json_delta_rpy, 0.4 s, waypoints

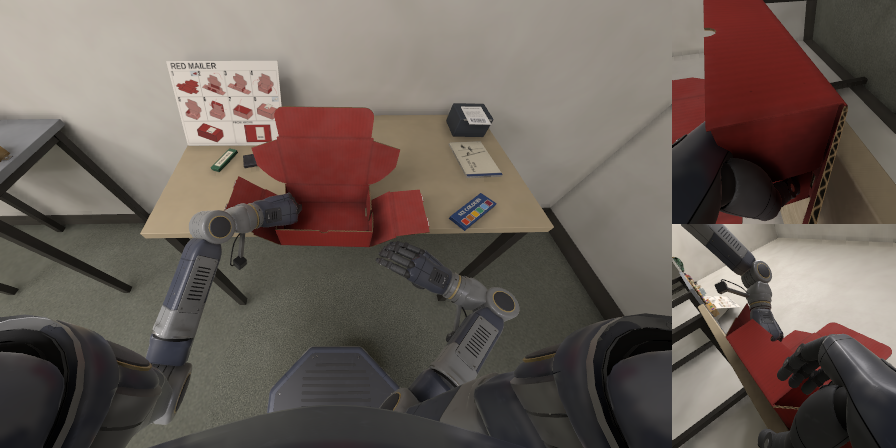R 360 -134 772, 58 62 -53, 4 63 78, 52, tips 15 14 124, 21 80 125, 4 81 126, -13 81 122, -28 83 109. L 527 133 790, 80 0 -59, 0 100 0, 0, tips 16 -39 124, 24 -52 125, 6 -50 123, -10 -43 56, -22 -42 51. Base. Head 0 55. Camera 102 -1 1318, 57 0 -82, 0 -100 0

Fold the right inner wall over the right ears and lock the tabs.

{"right": {"position": {"x": -0.2, "y": -100.0, "z": 0.0}, "rotation": {"roll": -0.1, "pitch": 0.1, "yaw": -0.1}, "grip": 0.53, "thumb": {"thumb_x": -0.1, "thumb_y": -0.2, "thumb_z": 0.0}, "index": {"index_x": 0.0, "index_y": -0.1, "index_z": 0.0}, "middle": {"middle_x": -0.1, "middle_y": 0.7, "middle_z": 0.2}, "ring": {"ring_x": -0.1, "ring_y": 0.5, "ring_z": 0.0}, "little": {"little_x": -0.3, "little_y": 0.3, "little_z": 0.0}}, "left": {"position": {"x": 2.0, "y": 1.1, "z": -6.1}, "rotation": {"roll": -0.3, "pitch": -1.3, "yaw": -0.4}, "thumb": {"thumb_x": 5.1, "thumb_y": -38.7, "thumb_z": -21.9}, "index": {"index_x": -5.2, "index_y": 16.9, "index_z": -9.0}, "middle": {"middle_x": -1.0, "middle_y": 15.7, "middle_z": -9.4}, "ring": {"ring_x": -0.1, "ring_y": -0.2, "ring_z": -0.1}, "little": {"little_x": 0.4, "little_y": -0.1, "little_z": 0.1}}, "base": {"forward": 0.0, "left": 0.3, "turn_left": 0.0}}
